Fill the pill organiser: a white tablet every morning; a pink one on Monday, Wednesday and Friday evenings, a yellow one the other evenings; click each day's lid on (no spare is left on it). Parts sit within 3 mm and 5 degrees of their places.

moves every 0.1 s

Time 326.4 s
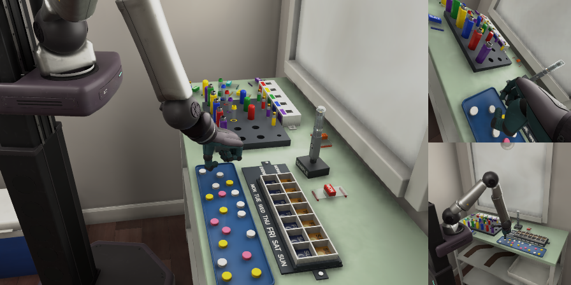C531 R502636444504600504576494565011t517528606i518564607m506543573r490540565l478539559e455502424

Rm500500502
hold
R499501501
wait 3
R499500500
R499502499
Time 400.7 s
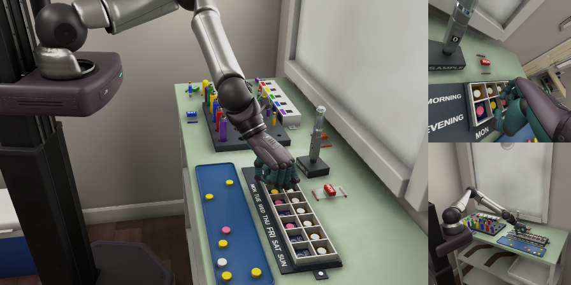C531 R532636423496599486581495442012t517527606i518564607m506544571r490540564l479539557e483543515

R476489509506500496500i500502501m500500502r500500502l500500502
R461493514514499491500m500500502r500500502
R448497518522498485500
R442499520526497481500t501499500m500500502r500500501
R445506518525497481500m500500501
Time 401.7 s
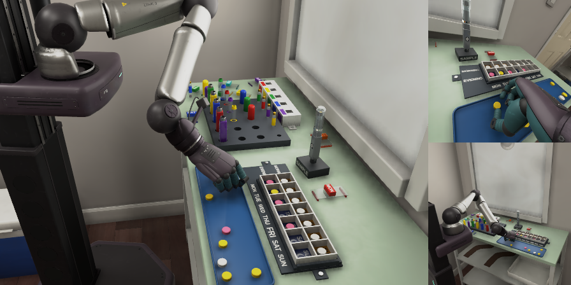C531 R507642434524594524581494442013t518527606i518566608m506544574r490540566l478539560e488550507

hold
R499502499501499500500
hold
R499500499
hold
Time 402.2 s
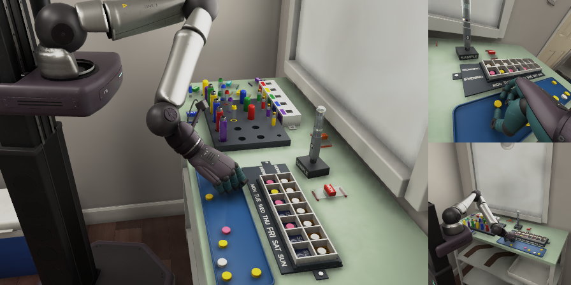C531 R507643434524594525582495443013t518527606i518566608m506544574r490540566l478539560e488551506

hold
Rt500504501i500495500
hold
Rt500504500i500495500
Rt500503500i501495500
Ri501495500
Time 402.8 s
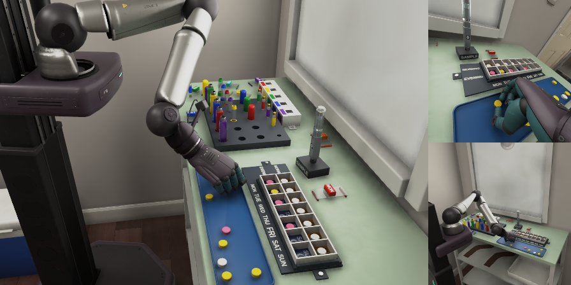C531 R507643434524594525582495443005t518532607i518560608m506544574r490540566l478539560e488551506

Rt500498500i501495500
R500500500t500499499i500499499
R500498500t500502498i500498498m500500498r500501498l500500498
R500488500499501501500m500500497r500500497l501500497
R502477497498501502500t500504499i500497499m500500497
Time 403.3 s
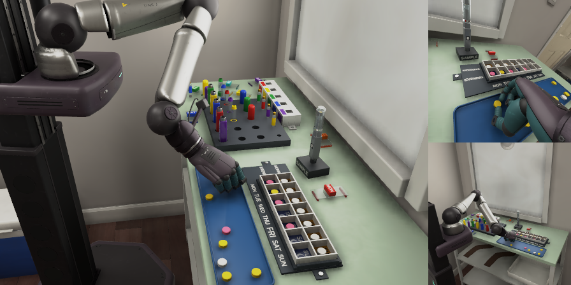C531 R507642435523594525582495442005t518532606i518559608m507544572r490540564l479539558e488550506

R512468487493501505500m500500497r500500497l501501497
R524467475488501508500t500502499m500500497r500500497
R537475463483501511500m500500497l500500498e494488509
R545485455481502513500m500500497r500501498l500500498e498499504
R549492451480502513500
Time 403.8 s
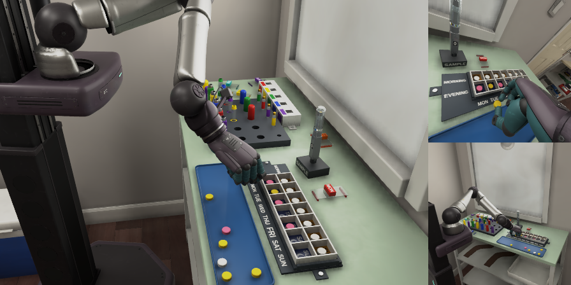C531 R518633423511599508581496442004t518532607i518559609m507544567r490540561l479540554e486543510

R550497449480502513500
R549503450481502512500r500501499l500501499
R545510454484502510500
R533517466489501507500
R519519479
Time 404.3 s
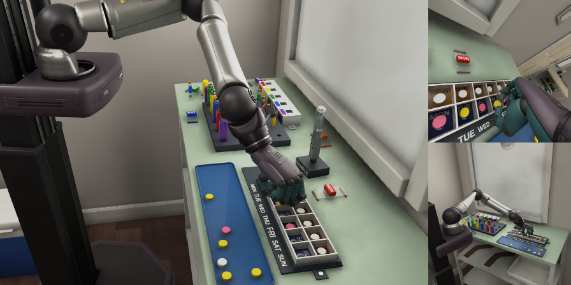C531 R534636405497599488581495441004t518532607i518559609m507544567r490542559l478541553e489548503

R508516490
hold
R500504499499500500500
hold
hold
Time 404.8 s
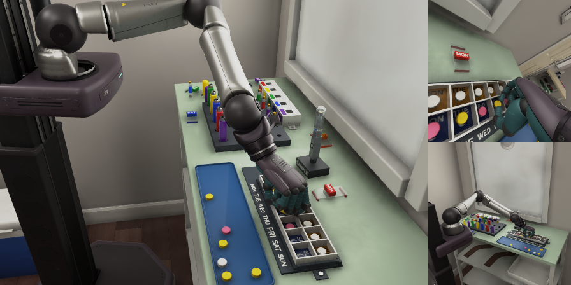C531 R536639404496599486581495441004t518532607i518559609m507544567r490542559l478541553e490551501

hold
R499500499t500501499
Rl500499501
Rm500500501
Rr500500501
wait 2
Ri500498499
Rt500500501i500499500r500500499
Rt500498500i500502500
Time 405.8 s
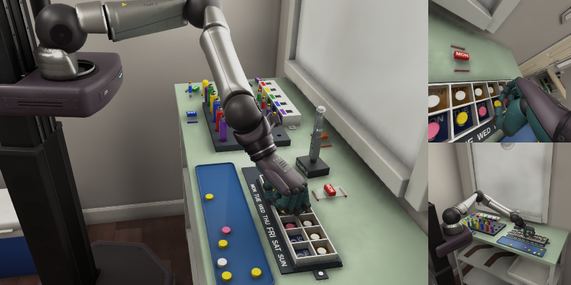C531 R536639403496599486581495441004t518532607i518560609m507544568r490541560l478540554e490551500

Rt500495501i500505500
Rt500492501i499508499m500500502r500500502l500500501
Rt500492501m500500504l501499502
Rt500493501m500500505l501499504
Rt500494500i500501500r500500502l501499504
